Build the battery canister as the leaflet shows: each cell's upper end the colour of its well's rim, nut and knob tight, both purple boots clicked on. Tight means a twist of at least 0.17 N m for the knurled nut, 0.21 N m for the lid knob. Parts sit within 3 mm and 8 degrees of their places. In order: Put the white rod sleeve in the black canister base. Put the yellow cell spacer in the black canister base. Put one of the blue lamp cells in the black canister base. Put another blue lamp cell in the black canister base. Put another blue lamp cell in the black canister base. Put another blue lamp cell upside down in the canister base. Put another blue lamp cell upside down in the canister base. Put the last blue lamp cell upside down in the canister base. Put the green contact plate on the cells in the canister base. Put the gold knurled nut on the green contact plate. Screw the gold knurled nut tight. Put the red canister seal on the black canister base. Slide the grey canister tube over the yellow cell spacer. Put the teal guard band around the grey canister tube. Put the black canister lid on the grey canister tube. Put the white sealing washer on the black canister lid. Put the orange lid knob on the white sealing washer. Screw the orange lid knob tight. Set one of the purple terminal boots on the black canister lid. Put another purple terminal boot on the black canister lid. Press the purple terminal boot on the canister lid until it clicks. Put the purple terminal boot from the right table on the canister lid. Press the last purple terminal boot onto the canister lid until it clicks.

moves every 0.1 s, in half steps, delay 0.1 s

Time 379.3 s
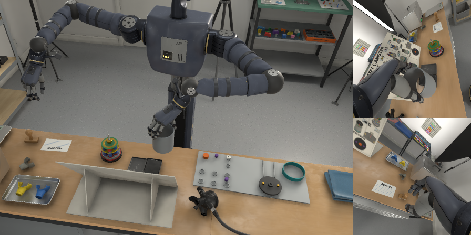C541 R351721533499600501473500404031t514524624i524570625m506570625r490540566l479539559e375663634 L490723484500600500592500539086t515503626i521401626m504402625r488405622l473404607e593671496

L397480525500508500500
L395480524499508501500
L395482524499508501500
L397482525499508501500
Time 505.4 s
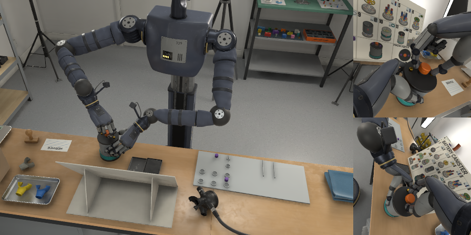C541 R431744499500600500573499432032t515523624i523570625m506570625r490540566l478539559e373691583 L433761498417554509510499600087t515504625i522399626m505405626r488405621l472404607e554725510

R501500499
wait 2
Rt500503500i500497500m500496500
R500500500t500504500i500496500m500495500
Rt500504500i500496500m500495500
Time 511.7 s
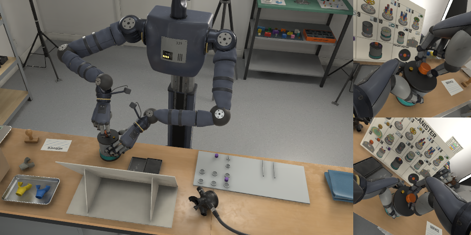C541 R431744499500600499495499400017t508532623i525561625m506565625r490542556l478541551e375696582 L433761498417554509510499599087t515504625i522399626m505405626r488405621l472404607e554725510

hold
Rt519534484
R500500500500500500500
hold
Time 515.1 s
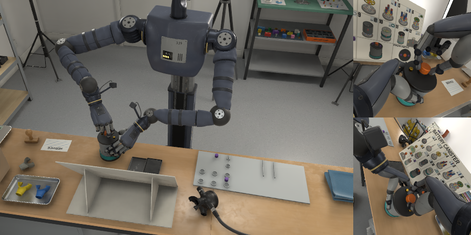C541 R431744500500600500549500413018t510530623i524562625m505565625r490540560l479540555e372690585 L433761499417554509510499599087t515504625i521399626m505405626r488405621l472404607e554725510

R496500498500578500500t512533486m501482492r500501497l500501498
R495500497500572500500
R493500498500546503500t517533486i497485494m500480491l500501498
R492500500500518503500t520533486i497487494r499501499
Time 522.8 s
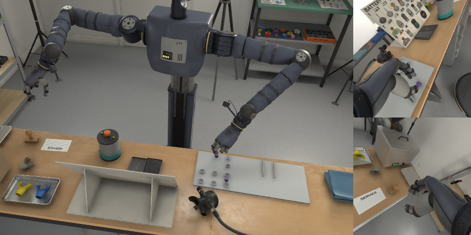C541 R351721533500600500409500459035t515522624i524572626m507572626r490540566l478539559e372667625 L556764496487598513571500570025t515473624i523434626m506433625r490460566l479461560e636673542

L500544500e487512474
Re499502501 L497538500t500496500i500505500m500504500e490514480
L497524500t500495500e492512488
L500512503t500495500i500506500m500504500e497508497
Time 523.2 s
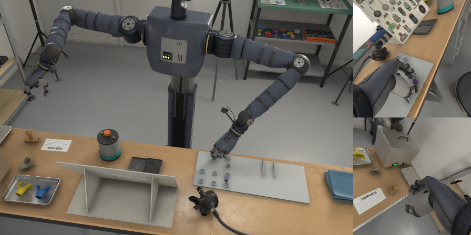C541 R350721533500600500409500459035t515522624i524572626m507572626r490540566l478539559e372667625 L555773496488599512571500570021t515471624i523436626m506435625r490460566l479461560e634675536

Lt500496500i500506500m500504500
R500500500 Lt500496500i500506500m500504500
Lt500496500i500506500m500505500
Lt500501500i500502499m500505500
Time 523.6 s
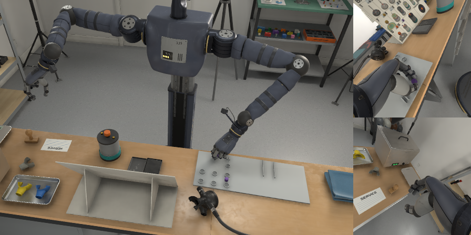C541 R351721533500600500409500459035t515522624i524572626m507572626r490540566l478539559e372666625 L555773496488599512571500570011t515467625i524442626m506440625r490460566l479461560e633676536

Lt500499500i500503499m501500500
Lt501493498i499504498m500501499
Lt501487496i499506498m500502498r500500497l501499498
Lt501486496m499504498
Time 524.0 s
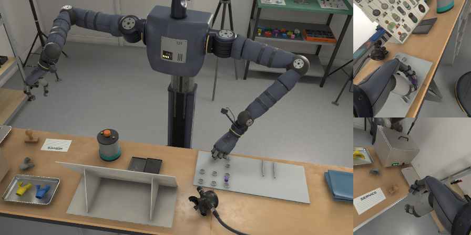C541 R350721533500600500409500459035t515522624i524572626m507572626r490540566l478539559e372666625 L555773496488599512571500570010t515467625i524444625m506441625r490460566l479461559e634676536

Lt501491498i499505499m500503499r500500498l501500498
Lt501498500i499502500m500501500r500500501l500501501
Lt500502500i500499500m500499500r500500502l500500502
Lt500503500i500498499m500498500l500500502
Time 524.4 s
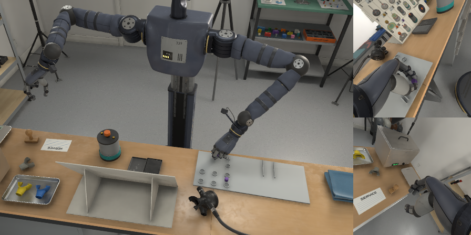C541 R350721533500600500409500459035t515522624i524572626m507572626r490540566l478539559e372666625 L555773496488599512571500570009t515466625i524443626m506441625r490460564l479461558e634676536

Lt500504500i500497499m500496500r500500501l500500501
Lt501505500i500496500m500495500
Lt500505500i500491500m500495500
Lt500503500
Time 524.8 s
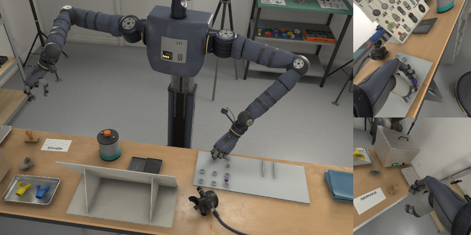C541 R351721533500600500409500459035t515522624i524572626m507572626r490540566l478539559e372666625 L555773496488599512571500570019t515471625i524440625m506436625r490460566l479461559e634676536

Lm500498500
hold
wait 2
L500500500499500499500
L500502503493500493500
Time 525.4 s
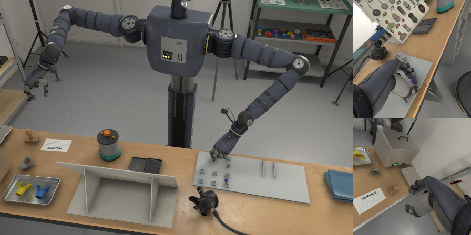C541 R350721533500600500409500459035t515522624i524572626m507572626r490540566l478539559e372666625 L555773496488599512571500570025t515474625i524433625m506433625r490460566l479461559e634676536

L501504504488500487500
L500502503484500485500
L499502501485500486500
L499500501491500492500
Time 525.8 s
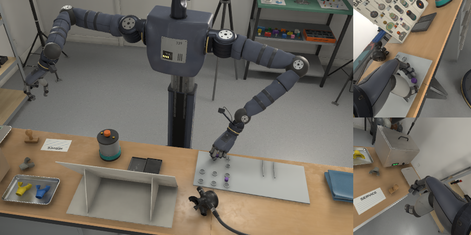C541 R350721533500600500409500459035t515522624i524572626m507572626r490540566l478539559e372666625 L556774496497600504571500570025t515474625i524433625m506433625r490460566l479461559e634677536

L500500500
hold
hold
hold
Lt500494500i500504500m500504500
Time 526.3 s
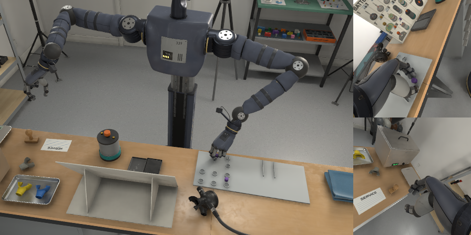C541 R350721533500600500409500459035t515522624i524572626m507572626r490540566l478539559e372666625 L556774496500600500571500570026t515474625i524433625m506433625r490460566l479461559e634678536

Lt500493500m500505500
Li500505500m500505500
Lt500492499i500505500m500505500
Lt500493499i500505500m500505500
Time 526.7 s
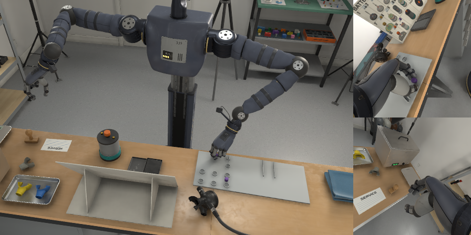C541 R351721534500600500409500459035t515522624i524572626m507572626r490540566l478539559e372666625 L556774496500600500571500570016t515469625i524438625m506438625r490460566l479461559e634678536

Lt500493499i500505500m500505500
Lt500499500i499505500m500505500
Lt501496498i499501499m500501499
Lt501491497i499503498m500502498r500499499l500499499
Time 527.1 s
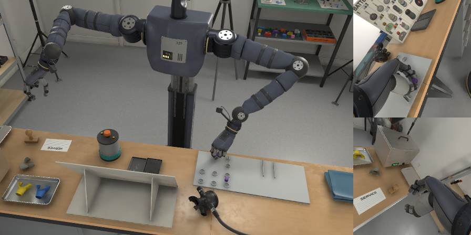C541 R350721533500600500409500459035t515522624i524572626m507572626r490540566l478539559e372666625 L556774496500600500571500570010t515467625i524442626m506443626r490460566l479461559e634678536

Lt502485495i499504498m500504497r500500497l501500497
Li499506498
Lt501488496m500505498r500500497l501499497
Li498507498r500500497l501500497
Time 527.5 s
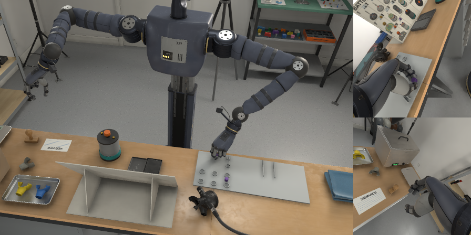C541 R350721533500600500409500459035t515522624i524572626m507572626r490540566l478539559e372666625 L556774496500600500571500570008t515464624i524441625m506442625r490460563l479461557e634678536

Lt501489497l500500498
Lr500500497l500500498
L500498500
L499488499r500499497l500499498
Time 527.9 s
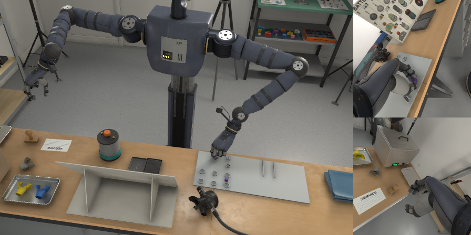C541 R350721533500600500409500459035t515522624i524572626m507572626r490540566l478539559e372666625 L556774496500600500571500570008t515464624i523441625m506442625r490460560l479460554e634678536

L496476496
L487472482
L477476472r499499499l500499499
L473480470
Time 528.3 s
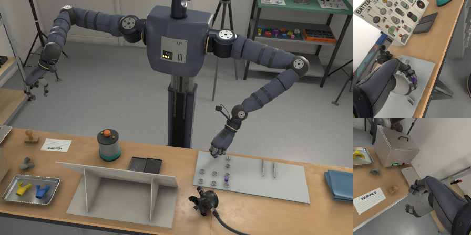C541 R351721534500600500409500459035t515522624i524572626m507572626r490540566l478539559e372666625 L554769494500600500571500570008t515464624i523441625m506442625r490459557l479460552e634677537

L477484475
L489492485r500499499l500499499
L496498496
hold
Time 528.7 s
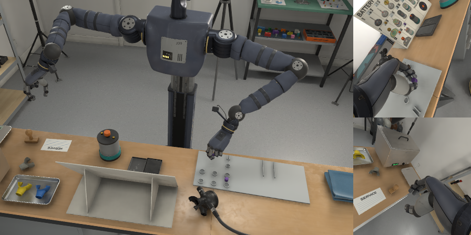C541 R350721533500600500409500459035t515522624i524572626m507572626r490540566l478539559e372666625 L550767489500600500571500570008t515464624i523441625m506442625r490458556l478458551e632677532

hold
hold
L493476501
L480454502500498500500
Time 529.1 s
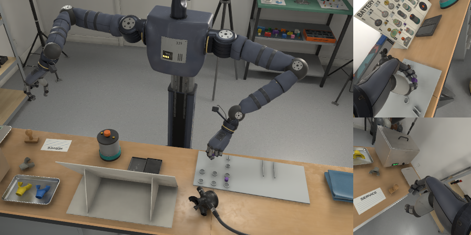C541 R350721533500600500409500459035t515522624i524572626m507572626r490540566l478539559e372666625 L549766489500600500571500570008t515464624i523441625m506442625r490458556l478458551e631677532

L446458503500494500500
L410472505501492499500
L396480504501492499500
L394480504500490500500
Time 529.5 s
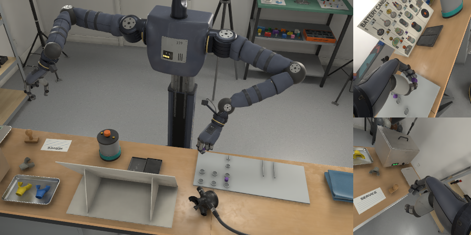C541 R351721534500600500409500459035t515522624i524572626m507572626r490540566l478539559e372666625 L535758490500600500568500573008t515464624i523441625m506442625r490458556l478458551e627678525

L395480505500490500500
L396480507500492500500
L398482508499492501500e398516428
L396482507499490501500
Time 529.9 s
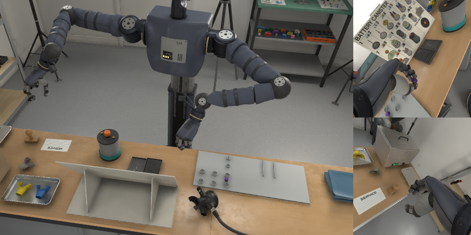C541 R351721533500600500409500459035t515522624i524572626m507572626r490540566l478539559e372666625 L512754492500600501563500578008t515464624i523441625m506442625r490458556l478458551e609683507

L396480504500490500500
L396480504500490500500
L396480507500492500500e383506465
L396480507500492500500e382500474
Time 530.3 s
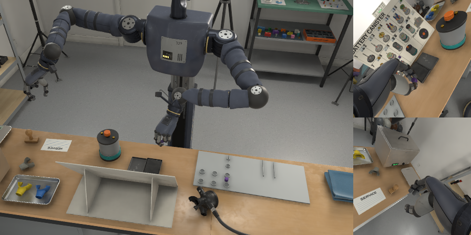C541 R350721533500600500409500459035t515522624i524572626m507572626r490540566l478539559e372666625 L489749493500600500556500583008t515464624i523441625m506442625r490458556l478458551e584687495

L398480506499490499500e383502484
L398480506499490501500e387502494
L398480506499492501500e391496501
L396480504500492500500e390496509
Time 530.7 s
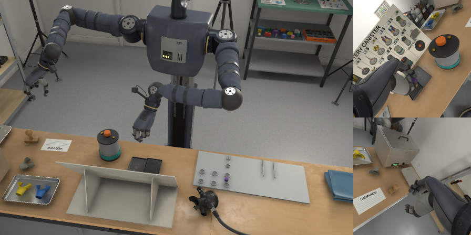C541 R350721533500600500409500459035t515522624i524572626m507572626r490540566l478539559e372666625 L465745495500600500550500586008t515464624i523441625m506442625r490458556l478458551e558687491

L398482506500490500500e393500518
L403482506499490501500e401500524
L422484506499494501500e424510525
L447488504499496501500t500489497r500499500e451522523
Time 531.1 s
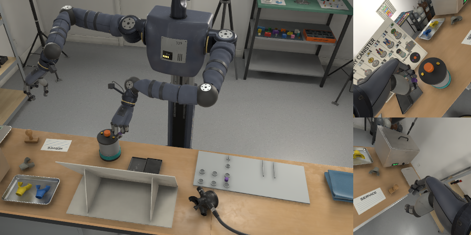C541 R350721533500600500409500459035t515522624i524572626m507572626r490540566l478539559e372666625 L443741496501600500544499590008t515464624i523441625m506442625r490458556l478458551e534686495

L474496501
hold
hold
hold
